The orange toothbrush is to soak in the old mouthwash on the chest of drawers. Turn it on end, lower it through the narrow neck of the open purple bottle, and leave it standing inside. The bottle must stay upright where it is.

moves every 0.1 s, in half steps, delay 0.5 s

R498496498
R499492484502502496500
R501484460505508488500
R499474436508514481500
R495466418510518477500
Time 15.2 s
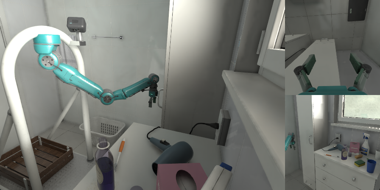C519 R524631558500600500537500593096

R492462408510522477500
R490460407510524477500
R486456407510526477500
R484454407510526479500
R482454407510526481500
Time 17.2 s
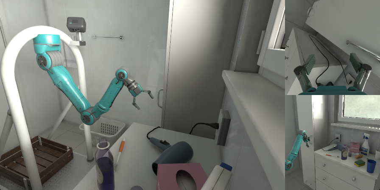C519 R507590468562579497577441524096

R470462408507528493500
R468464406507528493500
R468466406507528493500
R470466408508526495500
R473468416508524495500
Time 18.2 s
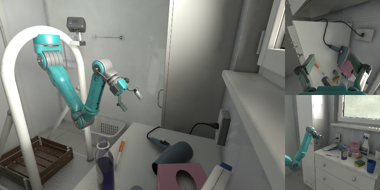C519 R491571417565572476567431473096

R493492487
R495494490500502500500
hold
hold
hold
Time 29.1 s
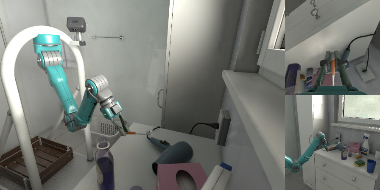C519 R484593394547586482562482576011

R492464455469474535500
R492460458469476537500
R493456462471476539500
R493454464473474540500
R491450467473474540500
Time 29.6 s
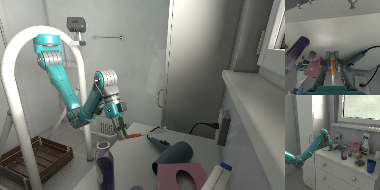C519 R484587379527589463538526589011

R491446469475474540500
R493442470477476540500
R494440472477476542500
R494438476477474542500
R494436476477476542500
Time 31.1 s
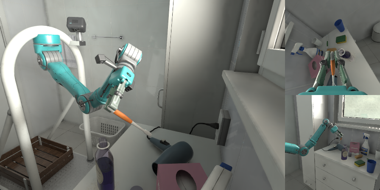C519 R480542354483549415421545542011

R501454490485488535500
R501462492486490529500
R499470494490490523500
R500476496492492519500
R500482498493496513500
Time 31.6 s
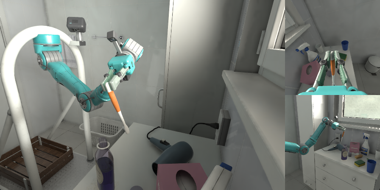C519 R481524349483525405402508520011

R498488500495498508500
R498490500499498506500
hold
hold
R498498502498500500500
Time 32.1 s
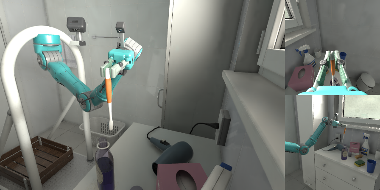C519 R482517347485514402401491513011

hold
hold
hold
hold
hold
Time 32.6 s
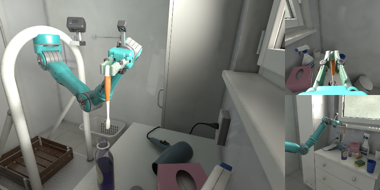C519 R482517347486513402401488513011

R496496502
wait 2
R498498502
hold
R498498500
R497498492
R498500482500498500500
R498502480
R496502480
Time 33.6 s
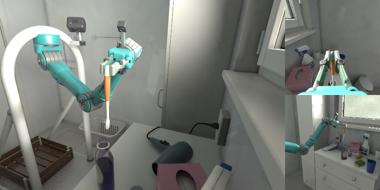C519 R481517347486513402401489513011

R496500482500498500500
R497500484
R499502486
R499502488
R497500492
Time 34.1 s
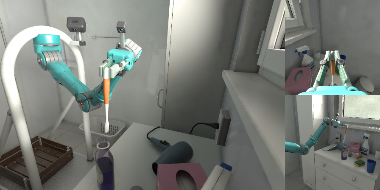C519 R482518342487513402401488512011

R497500494500498500500
R498502498
R496504500
R496502502
R498502502
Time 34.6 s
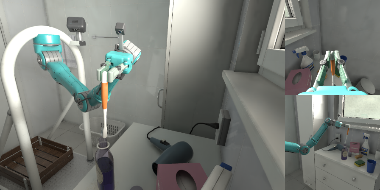C519 R482519338488513402401488511011

R498504502
R496504502
R494502504498500498500
R493502509496500496500
R489500515492502495500
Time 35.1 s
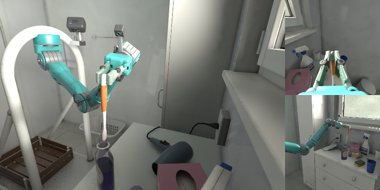C519 R481521338488513402401488510011

R488498519489502493500
R487500517491500493500
R489500513494500495500
hold
hold
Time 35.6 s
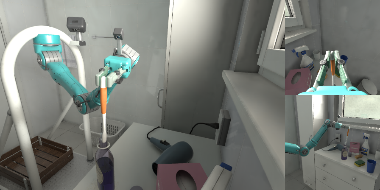C519 R480522340488510401401491511011

hold
R493500509496500496500
R489504515492500495500
R489508515492500495500
R491510511494500495500
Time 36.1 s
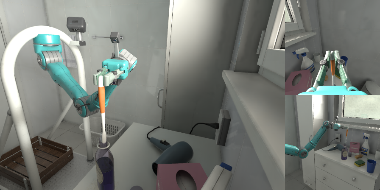C519 R478522342488505401401495512011

R497512506
R498516502
R498520502
R496524502
R498530502
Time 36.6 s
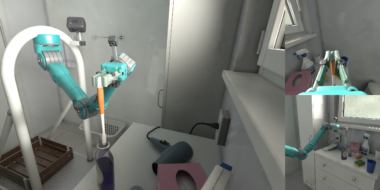C519 R477524345488500401401500512011

R498538502
R496550504
R495560506
R496566504
R498568502
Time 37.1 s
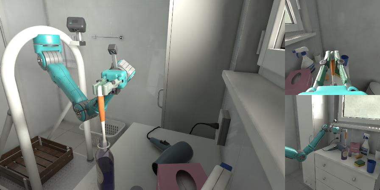C519 R477532345488500401401500512011

R498564502
R498556502
R498548502
R498538500
R498526500
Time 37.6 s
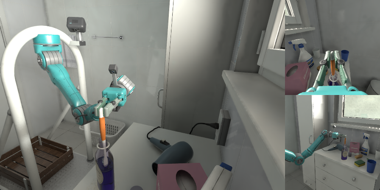C519 R476551345488500401401500512011

R498516502500500500524
R498506502
hold
hold
hold
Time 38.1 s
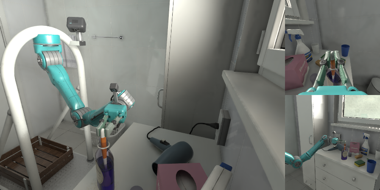C519 R476562345488500401401500512011

hold
hold
hold
hold
hold
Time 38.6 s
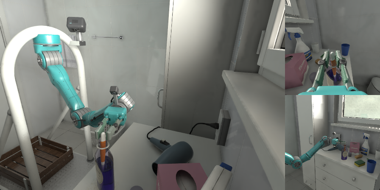C519 R476563345488500401401500512036

R497478512500500500524
R496456524
R494446543
R489448557
R485458561
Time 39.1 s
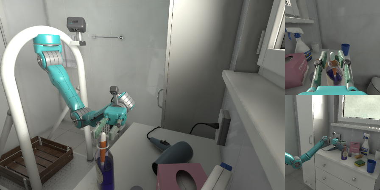C519 R476563346488500401401500512036

R483470556
R484478544
R489484533
R493492517
R496496504
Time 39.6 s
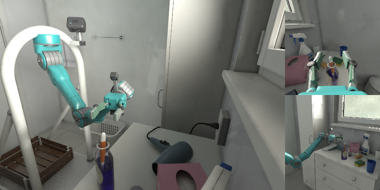C519 R474551358489500401401500511059

hold
hold
hold
hold
hold
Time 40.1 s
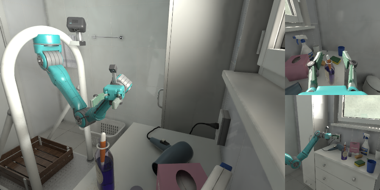C519 R472548365488500401401500512059

hold
hold
hold
hold
hold
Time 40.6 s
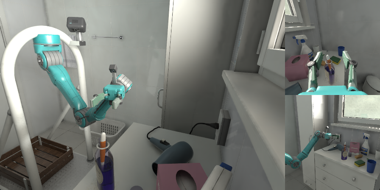C519 R472548365488500401401500512060

hold
hold
hold
hold
hold
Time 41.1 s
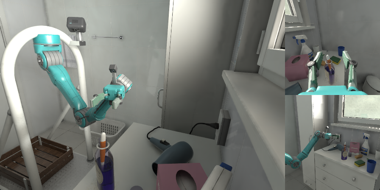C519 R472548365488500401401500512060

done
